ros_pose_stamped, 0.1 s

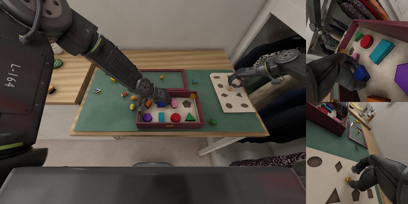R 533 -440 69, 0 0 -100, 48 88 0, 26, tips 13 20 104, 20 59 105, 5 59 105, -8 34 56, -18 33 50. L 438 -46 39, 27 0 -96, 1 100 1, 36, tips 13 -13 105, 20 -62 105, 5 -62 105, -8 -36 47, -19 -36 42. Base. Head 0 57. Camera 124 -2 539, 54 0 -84, 0 -100 0
right_pose: {position: {x: 0.5327, y: -0.4401, z: 0.0686}, orientation: {x: -0.248, y: -0.969, z: -0.002, w: 0.001}}
right_gripper: {position: 0.0258}
right_thumb: {thumb_x: 0.0127, thumb_y: 0.0204, thumb_z: 0.1042}
right_index: {index_x: 0.0197, index_y: 0.0587, index_z: 0.1049}
right_middle: {middle_x: 0.0053, middle_y: 0.0588, middle_z: 0.1050}
right_ring: {ring_x: -0.0082, ring_y: 0.0339, ring_z: 0.0558}
right_little: {little_x: -0.0178, little_y: 0.0329, little_z: 0.0503}
left_pose: {position: {x: 0.4376, y: -0.0459, z: 0.0394}, orientation: {x: 0.004, y: 0.991, z: 0.003, w: 0.137}}
left_gripper: {position: 0.0360}
left_thumb: {thumb_x: 0.0127, thumb_y: -0.0134, thumb_z: 0.1047}
left_index: {index_x: 0.0203, index_y: -0.0620, index_z: 0.1053}
left_middle: {middle_x: 0.0049, middle_y: -0.0621, middle_z: 0.1054}
left_ring: {ring_x: -0.0083, ring_y: -0.0359, ring_z: 0.0469}
left_little: {little_x: -0.0186, little_y: -0.0356, little_z: 0.0425}
base: {forward: 0.0000, left: 0.0000, turn_left: 0.000}
head: {pan: -0.001, tilt: 1.000}

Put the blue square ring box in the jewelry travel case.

right_pose: {position: {x: 0.5327, y: -0.4400, z: 0.0686}, orientation: {x: -0.248, y: -0.969, z: -0.002, w: 0.001}}
right_gripper: {position: 0.0257}
right_thumb: {thumb_x: 0.0128, thumb_y: 0.0196, thumb_z: 0.1044}
right_index: {index_x: 0.0197, index_y: 0.0588, index_z: 0.1049}
right_middle: {middle_x: 0.0053, middle_y: 0.0582, middle_z: 0.1050}
right_ring: {ring_x: -0.0083, ring_y: 0.0337, ring_z: 0.0563}
right_little: {little_x: -0.0175, little_y: 0.0325, little_z: 0.0507}
left_pose: {position: {x: 0.4377, y: -0.0459, z: 0.0398}, orientation: {x: 0.004, y: 0.991, z: 0.003, w: 0.137}}
left_gripper: {position: 0.0383}
left_thumb: {thumb_x: 0.0128, thumb_y: -0.0131, thumb_z: 0.1046}
left_index: {index_x: 0.0203, index_y: -0.0640, index_z: 0.1053}
left_middle: {middle_x: 0.0049, middle_y: -0.0641, middle_z: 0.1054}
left_ring: {ring_x: -0.0083, ring_y: -0.0344, ring_z: 0.0469}
left_little: {little_x: -0.0183, little_y: -0.0356, little_z: 0.0424}
base: {forward: 0.0000, left: -0.0001, turn_left: 0.000}
